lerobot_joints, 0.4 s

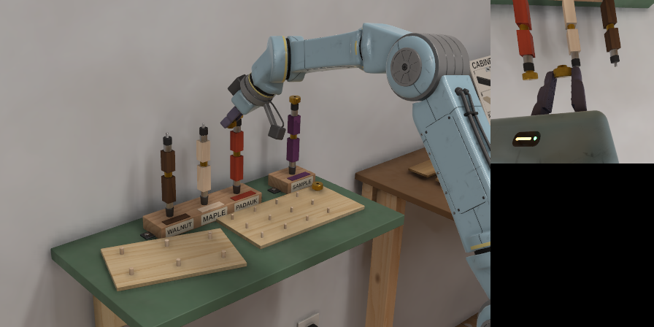R joints 16 37 16 71 1 42 -44, 764 -36 1109, 62 21 -76, -33 94 -1, 25. Torso joints 494. Base. Camera -317 831 1598, 70 -60 -39, -64 -77 1
{"j1.pos": 16.3, "j2.pos": 36.5, "j3.pos": 15.8, "j4.pos": 71.2, "j5.pos": 1.1, "j6.pos": 42.3, "j7.pos": -44.5, "grip.pos": 34, "t1.pos": 494.0, "forward.pos": 0.0, "left.pos": 0.0, "turn_left.pos": 0.0}

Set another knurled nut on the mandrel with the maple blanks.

{"j1.pos": 10.9, "j2.pos": 43.4, "j3.pos": 14.0, "j4.pos": 55.7, "j5.pos": -3.7, "j6.pos": 51.6, "j7.pos": -44.5, "grip.pos": 22, "t1.pos": 494.1, "forward.pos": -0.2, "left.pos": 0.0, "turn_left.pos": 0.0}
